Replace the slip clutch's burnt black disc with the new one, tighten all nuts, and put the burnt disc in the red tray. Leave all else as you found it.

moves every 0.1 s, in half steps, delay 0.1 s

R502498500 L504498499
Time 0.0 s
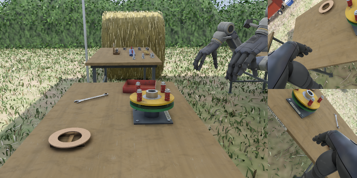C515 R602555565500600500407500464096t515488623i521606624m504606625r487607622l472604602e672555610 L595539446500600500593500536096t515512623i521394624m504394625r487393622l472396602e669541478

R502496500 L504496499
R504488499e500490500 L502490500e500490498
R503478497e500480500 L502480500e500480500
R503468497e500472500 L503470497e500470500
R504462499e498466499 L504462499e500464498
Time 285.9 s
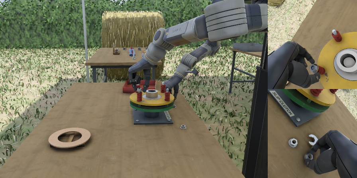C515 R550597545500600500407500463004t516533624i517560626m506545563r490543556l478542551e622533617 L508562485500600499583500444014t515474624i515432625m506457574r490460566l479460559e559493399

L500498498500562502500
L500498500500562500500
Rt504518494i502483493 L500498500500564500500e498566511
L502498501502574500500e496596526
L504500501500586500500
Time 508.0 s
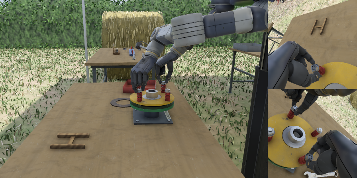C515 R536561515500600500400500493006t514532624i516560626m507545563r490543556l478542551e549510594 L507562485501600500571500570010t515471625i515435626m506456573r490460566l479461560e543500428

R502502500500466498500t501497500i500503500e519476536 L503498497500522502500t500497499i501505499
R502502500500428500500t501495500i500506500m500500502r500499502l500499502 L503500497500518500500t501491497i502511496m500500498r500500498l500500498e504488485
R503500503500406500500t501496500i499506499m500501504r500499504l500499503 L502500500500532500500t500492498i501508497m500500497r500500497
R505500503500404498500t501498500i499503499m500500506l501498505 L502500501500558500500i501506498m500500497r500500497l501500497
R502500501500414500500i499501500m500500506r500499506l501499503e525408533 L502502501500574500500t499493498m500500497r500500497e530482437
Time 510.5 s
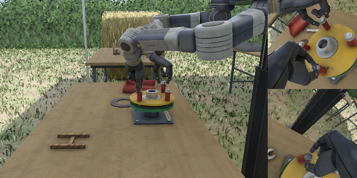C515 R536562515501600499600499498015t515526624i515568626m506544574r490540566l479539559e539495579 L507562484499600501473501404004t515466624i516439626m506456566r490458558l478459553e554506409

R502498500500482502500 L505504497498592499500t502485495i503520493m500500498l500499499e448472593
L505502497498554499500
L503502497498518499500
Lt503483495i503518493r500500499l500500499
hold
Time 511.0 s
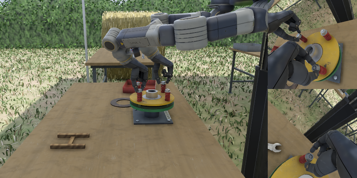C515 R536561515501600500597500523015t515526624i515568626m506544574r490540566l479539559e537495573 L507562485500600501422501438004t514467624i515440626m506455563r490457557l478458552e544502425

hold
Ri499499500 Lt504484495
R502500501500506500500t500505500i500495500 Lt502492498i502509498
R502500500500510500500i500494500 Lt499500500i500499500
R502500500500514500500i500494500 L505504495498492499500t500502500i500498500
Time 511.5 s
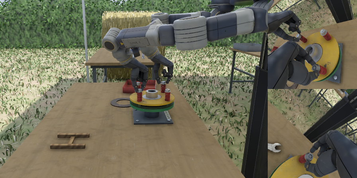C515 R536562515500600500598500521013t515527624i515567626m506544574r490540566l479539559e537495574 L507562485500600501421501438004t514467624i515440626m506455563r490457556l478458551e544502425

R502498500500522500500t500504500i500494500 L505504495498480499500t500503500i499498500
R502498500500552500500t500504500i500499499e512502540 L503504497498446500500t501504500i500497500e521506452
R502500500500586500500t500502500i500500499 L501502498498412500500t501506500i500494499m500500502r500501502l500501502
R502502500500602500500t501505498i501491497e536506588 L501500498500396498500m500500504r500501504l500501503
R502500501500602500500t502507498i502488498m500500497r500500498l500500498 L502498500500394500500t501502500m500503506r500503505l501503504
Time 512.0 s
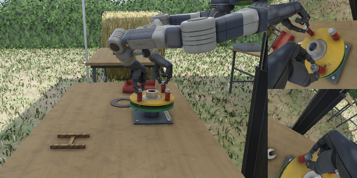C515 R536561515501600500598499479006t514532625i515563626m506544574r490540566l479539559e540496583 L507562484500600500451500413013t514472624i515433626m506456564r490458557l478459551e549504414

R503500503500594500500t503508498i502489498r500500497e546502579 L504496501500402500500m500501507r500501506l501501505e548482435
R503500503500584500500t504509497i501490497m500500497l500500497 L505496503502412500500i500501500m500500506e532452453
R505500505500574500500t504512497i501489497m500500497r500500497 L502498501500422500500i500502500r500499503l500500503
R505502505500564500500t505514496i502488496m500500497r500500497l501501498e533486543 L500498502500436500500r500500502e506440490
R505500503500554500500t505515496i502487496m500500497r500500497l501501498 L502498501500444502500m500500502
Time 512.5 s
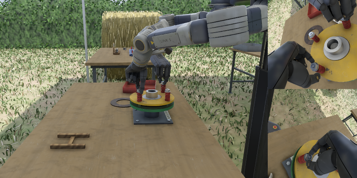C515 R535561515501600500548499412005t512532624i516559626m506544570r490540562l479539556e552496604 L507562484500600499536499407015t515474624i515431625m506457573r490459564l479460558e560496398

R507500502502550501500t506515495i502486495m500500497l500501498 L502498501500446500500l500500501e487428515
R509502502502550501500t506516495i502485495m500500497r500501498l500500498 L505498503502448500500r500500501
R507502502500548500500t507517494i503484494m500500497r500501498l500501498e510452508 L504498501502450500500
R509502502500546500500e503432495 L504500501500450500500e489500513
R508502500502546500500t507518494m500501498r499501498l500501498 L502498500500450500500
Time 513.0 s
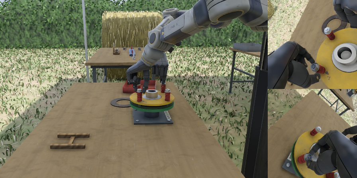C515 R535561515501600499500499400004t513533624i516558626m506544566r491541559l479540553e558486610 L507562484501600500576499435014t515474624i515432625m506457574r490460566l478461559e558481401

R508502500502546500500e491426473 L500498500500452500500
R510502500502544500500e493454479 L500498500500454502500
R512502499502540500500t507517495m500500499r500501499e498504499 L502498501500456502500
R512502499502540500500e502554518 L504498501500458500500
R512502497502540500500e505588528 L502498501500460500500
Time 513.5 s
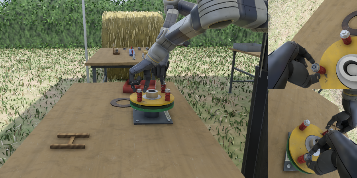C515 R535561515501600500458500409004t512533624i516558626m506545564r490542557l478541551e558473607 L507562484500600500597500475014t515474624i515432625m506457574r490460566l478461559e554486405

R510502498502542500500 L504498499500456500500
R512502497502560500500t509517494 L504500499500438500500e465518552
R511502495502582501500 L504500499500416500500
R509502494500596502500 L502498500500404500500e457528587
R506500492500600500500e439580404 L501500498500398498500
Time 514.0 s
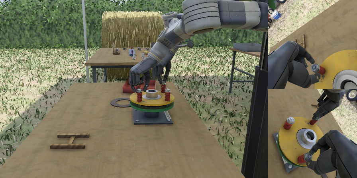C515 R535562516501600500417501445004t513533624i516559626m506545563r490542556l478541551e556496608 L507562484500600501595500530014t515474624i515432625m506457574r490460566l478461559e547491417

R506500492502572500500e453552417 L503500497498426499500
R506500490502530501500e477520456 L505500497498470499500
L503498495500494500500
hold
hold
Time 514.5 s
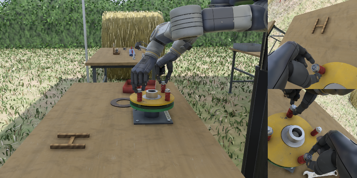C515 R535562516500600500400500494004t514533624i516559626m506545563r490542556l478541551e548507595 L507562484500600500567500574014t515474624i515432625m506457574r490460566l478461559e542495430

hold
hold
Rt509517494 L502500493
hold
hold
Rt508516495i502486495 L501500498500508500500t500498500i500501500
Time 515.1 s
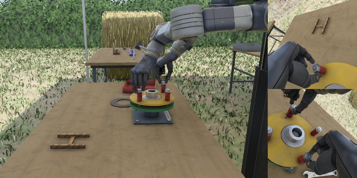C515 R535562516500600500400500494004t514533624i516559626m506545563r490542556l478541551e548507595 L507562484500600500568500574014t515474624i515432625m506457574r490460566l478461559e542495429

Rt504507498i501493498 L501500498500518500500t500495500i500504500
R506500490500492500500t499500500i500501500 L501498498500520500500t500495500i500504500
R504500491502480500500t500498500i500502500 L501498496500518500500t500495500i500505500
R504500491502444500500t501497500i500502500 L501498496500518500500t500501500i500505500
R503502495502410500500t501496500i500502500e548438581 L503500497500522500500i500505500
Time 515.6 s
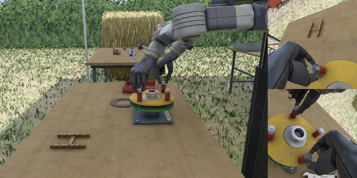C515 R536562515501600500402501481009t513530624i515563626m506545563r490542556l478541551e549506596 L507562484500600500578500562009t515471625i515437625m506457574r490460566l478461559e543494426

R502502501500402500500t502495500i500506499m500500502r500498502l500499502 L501500498500544500500i500505500e514482464
R503500503500408498500t501496500m500499506r500499504l500498505 L502500500502570500500t500492499i501504499m500499499
R502498501500422500500t501499500m500499504l500499504 L504500499502572500500t500488497i501507497m500500498r500500498l501500498e530480437
R500498498499438502500i499500500m500499506r500499506 L504500499502556501500m500500497r500500497
R500500500498450500500m500501504l500500502 L502500501502546501500t500491498i501510497m500500497l501500497
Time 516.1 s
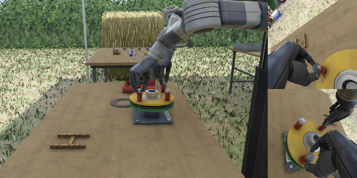C515 R536562515501600501446501416016t515526624i515568625m506544568r490541560l478540555e558485610 L507562483500600500599500517006t515469624i516440625m506456573r490459565l479461558e548490415

R499500502500454500500i500499500r500499505e494460485 L503500503500544500500t501493499i501508498m500500497r500500497e523488470
R498498500500454500500m500500502r500500502e501518506 L503502503500544500500m500500497r500500497l500500498
R502498500498448500500m500500502r500500501l501500502 L503502503502550500500t501492498i501509498m500500497r500500497l500500498
R504498501498440500500 L505502503501556498500t501491497i502510497m500500497l500499498e525480469
R504498501500436500500m500500502 L505504503500558498500t501489497i502512496m500500497r499499498e518464481
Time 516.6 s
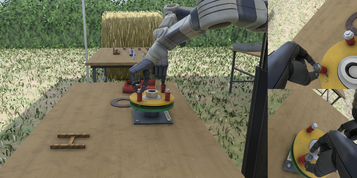C515 R535562515500600500490500400015t515526624i515568625m506544573r490540566l478540558e558482610 L507562483500600500596500471003t515467624i516440626m507456568r491460560l479461555e554486405

R504500499500438500500l500500501 L507504502501556498500t501489497i502514496l500499499e511456495
R502500500500444500500m500499501 L507504502501552498500t502488496i503515495l500499499
R502498500500448500500l500499501 L507504502501548498500t502488496m500499499r500499498l500499499
R504498499500450500500e474514469 L509504502500546498500t502487496i503517494m500499498l500499499
R504500501500448500500 L509504502500550498500t503486495i503518493r500499498l500500499
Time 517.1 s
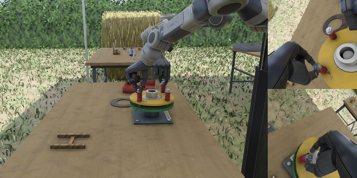C515 R536562515501600500543500410014t515526624i515568625m507543574r490540566l479539559e554495606 L506562483500600500570500429002t514464624i516440626m507456565r490458558l478459553e558477402

R502500500500444500500 L509504502500554498500e509596477
R502500500500442500500 L511504502501558498500e512622483
R502498500500438500500 L511504502501560498500e503618505
R502498500500422500500 L513504501499576496500i503519493m500500499r500499499l500499499e483594533
R504498499500406502500e459494415 L513504501497592497500
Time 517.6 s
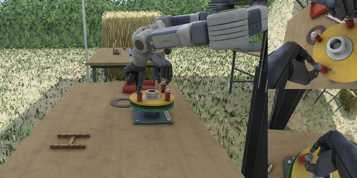C515 R536562515501600500585499448014t515526624i515568625m507543574r490540566l478539560e546497594 L505562484498600501524501403001t515463623i516440626m507455564r490458557l478459552e561499398

R504498499500398502500e460486405 L512504499497602497500
R502500500500400500500 L514504497497604497500
R502498500500436500500 L513504495497604497500e441494597
R504498499500476500500 L513504493497598497500e444476600
R504500499 L510504491497564497500e465476568
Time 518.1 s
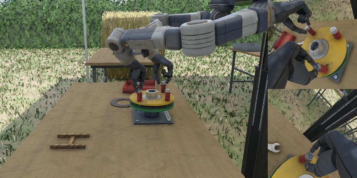C515 R535561515501600499598499522014t515526624i515568625m507543574r490540566l478539560e537495574 L506562485499600502435500424001t513464623i515440626m507455563r490457556l478458551e548505417

Le485492530
Lt506486496m500500499
hold
hold
hold
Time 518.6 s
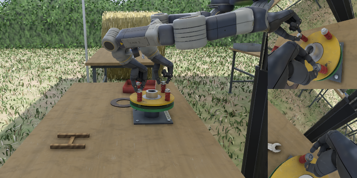C515 R536562515501600500597499523014t515526624i515568625m507543574r490540566l478539560e537495573 L506562485499600502422501438001t513464624i516441626m507455562r490457556l478458551e544502426

hold
R503498495
hold
Lt507486495
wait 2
R503498495502486501500t500504500i500496500 Lt504492498i501510497
R503498495500476500500 Lt500499500i500501500
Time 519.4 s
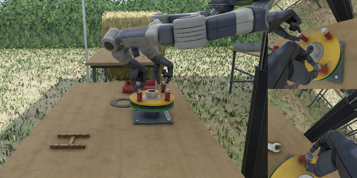C515 R536562515501600500597499524014t515526624i515567625m507543574r490540566l478539560e537495573 L506562485499600502422501438001t513464624i516441626m507455562r490457556l478458551e544502426

R503498495500490500500t500504500i500496500 L509504487498494499500t500501500i500499500
R503500497500512500500t500504500i500496500 L507504488498482499500t501503500i500498500
R503500497500548500500i499500500e509504535 L506504490497446497500t502504500i500498499
R502500500500582502500t500504500i500501500 L505504495497410497500t502506500i500495499m500500502r500501502l500501501
R502500501502596501500t501503499i501496499e525510578 L505504497498396499500t502505500i500495499m500501505r500503503l500501502e556512410
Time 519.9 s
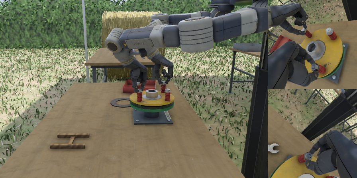C515 R536562514500600500600500507007t514532624i515563625m507543574r490540566l478539560e537495574 L507562484500600500443500418008t513469624i515435626m507455562r490457556l478458551e547503419

R502500501500596500500t502507498i502491498m500500498r500501498l500501498 L504502499500394500500m500501508r500502506l501502505
R503500503500588498500t502508497i501490497m500500497r500500497l501500497e535506578 L502498501500402500500m500501507r500501505l501501503e550484434
R505500503500580498500t503510497m500500497r500500497l501500497 L505498503501412498500t501501501i500502500m499500506r500501504l501502504e530452456
R505500503500570500500t504511497i501492498m500500497r500500497l501500498 L504498501502422500500i500502500m499500503r500501503l501501504
R505500503500560500500t505513497i501491498m500500497r500500497l500500498 L502498501500436500500i500502500m500500502r500500502l501501503
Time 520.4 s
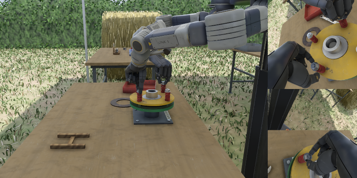C515 R535562514501600501572500431004t511532624i516559624m507544571r490540562l479539556e546497595 L507563483500600499530499404015t515473624i515431625m506457572r490460563l478461557e559499400

R507498502500552500500t506514496i502490497m500500497l500500498e528494540 L502498501500446500500r500500502e495440503
R507500502500548500500t506515496i502489496m500500497r500501498l500501498 L502498501500448500500i500502500m500500501l500500501e487426515
R507500502500546500500t507516495i502488495m500500497r500501498l500501498 L504498501500448500500r500500501
R507500502500546500500 L505498503502448500500
R509500502500548500500t508516495i502487496m500500497r500501498l500501498 L505498503502446500500
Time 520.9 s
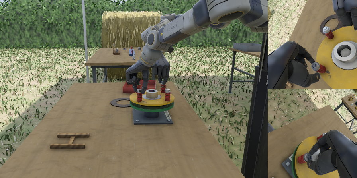C515 R535562514501600500532500405002t511534623i516558624m507544566r490541559l479540553e554495606 L507563483500600499573499432014t515474625i515432625m506457574r490460566l479461560e559481400

R511498502500548500500e517460519 L502498501500446500500e485516514
R513498501500546500500e508440506 L502498501500446502500
R513500501500544500500t510515495m500501498r499501499l500501499e501430494 L502498500500450502500
R513502501502544500500e496428484 L502498501500452500500
R512500499502542500500e495432479 L502498500500454500500
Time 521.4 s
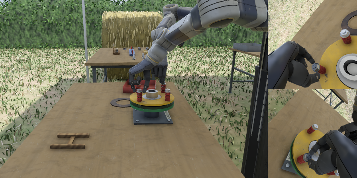C515 R534562515500600500487500401000t509535623i517557625m507544563r490542557l478542551e557482609 L507562484500600500597500474014t515474625i515432625m506457574r490460566l479461560e555485404

R512500499500542500500e495454481 L504498499500454500500
R516502498500544498500t511514495i501489495r500501499e498502499 L504498501498452500500
R516502496501544498500e503564522 L502498501498450500500
R514500497500548500500e506590523 L502500501500448500500
R513500495500550500500t513514495i502489496 L504500499500446500500
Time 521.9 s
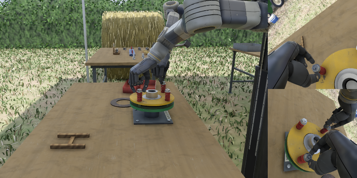C515 R534562515501600500448501415000t509535623i516556624m507545562r490543556l478542551e558478609 L507563484500600500598500520014t515474625i515432625m506457574r490460566l479461560e548489413

R513500493502564500500 L503498497500432500500
R512500491502582500500 L503498497500412500500e469526577
R512500489498594500500 L503500497500430500500
R509500487498596500500e442576407 L503500497498470500500
R509500486500568500500
